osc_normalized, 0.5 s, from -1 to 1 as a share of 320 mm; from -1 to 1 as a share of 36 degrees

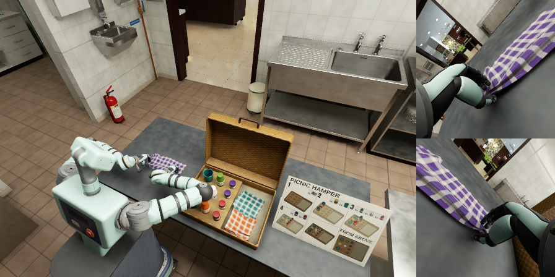R 491 -108 818, 24 0 -97, 97 2 24, 23, tips 13 22 104, 18 57 105, 4 57 105. L 489 105 819, 24 0 -97, -97 -1 -24, 23, tips 13 -22 104, 18 -58 105, 4 -57 105. Base. Camera -125 -732 1944, 62 36 -70, 47 -88 -5

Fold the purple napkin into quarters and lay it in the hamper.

[-0.022, -0.002, 0.029, 0.000, 0.000, 0.000, 0.00, 0.001, -0.030, -0.002, 0.001, 0.027, -0.001, 0.000, 0.031, -0.001, -0.025, 0.000, 0.026, 0.011, -0.015, 0.000, -0.01, 0.000, 0.030, 0.001, 0.000, -0.027, 0.001, 0.000, -0.033, -0.001, 0.000, 0.000, 0.000]
